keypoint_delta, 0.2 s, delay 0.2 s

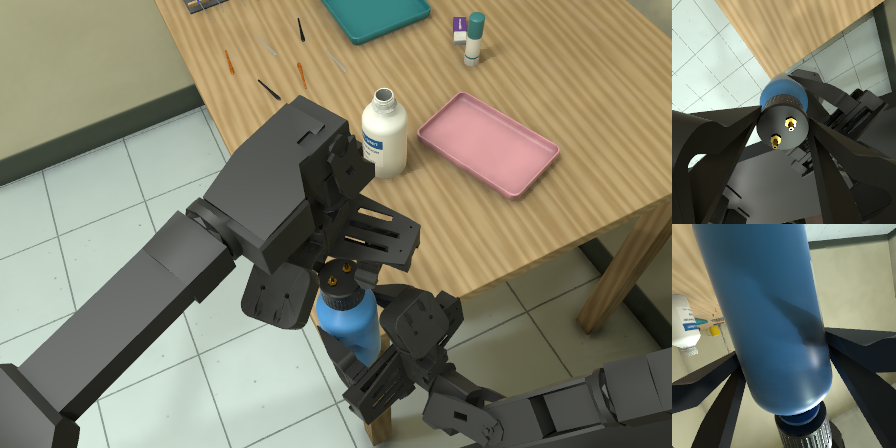R -41 621 273, -70 26 67, -69 -2 -72, 61. L -39 539 276, 2 100 -4, 92 -3 -39, 44. Camera 772, -7 85 53, 100 8 0

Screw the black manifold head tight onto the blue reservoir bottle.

R500500500497501496504501504 L500499500512501493487501507
